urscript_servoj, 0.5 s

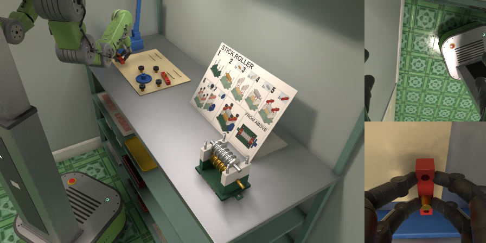R joints -19 11 34 57 161 103 19, 584 39 54, 19 31 -93, -85 52 0, 13, tips 19 -14 145, 18 15 146, -18 12 146, -18 -11 146. L joints 10 -38 94 62 74 -163 131, 418 258 183, 0 0 -100, -38 -92 0, 126, tips 18 74 147, 18 -74 147, -18 -74 147, -18 74 147. Torso joints 735. Base. Camera -535 -936 809, 68 36 -63, 48 -88 2
servoj([-0.3347, 0.1883, 0.5911, 1.0010, 2.8139, 1.7980, 0.3381]) # right
rq_move(229) # right
set_thumb([0.019, -0.014, 0.145]) # right
set_index([0.018, 0.015, 0.146]) # right
set_middle([-0.018, 0.012, 0.146]) # right
set_ring([-0.018, -0.011, 0.146]) # right
servoj([0.1760, -0.6688, 1.6422, 1.0853, 1.2872, -2.8520, 2.2895]) # left
rq_move(0) # left
set_thumb([0.018, 0.074, 0.147]) # left
set_index([0.018, -0.074, 0.147]) # left
set_middle([-0.018, -0.074, 0.147]) # left
set_ring([-0.018, 0.074, 0.147]) # left
set_torso([0.735])
set_base([0.000, 0.000, 0.0000])

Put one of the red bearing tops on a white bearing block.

servoj([-0.3349, 0.1800, 0.6539, 1.0250, 2.7613, 1.9070, 0.3046]) # right
rq_move(255) # right
set_thumb([0.018, 0.018, 0.126]) # right
set_index([0.018, -0.029, 0.114]) # right
set_middle([-0.018, -0.032, 0.112]) # right
set_ring([-0.018, 0.033, 0.111]) # right
set_base([0.000, 0.000, -0.0001])
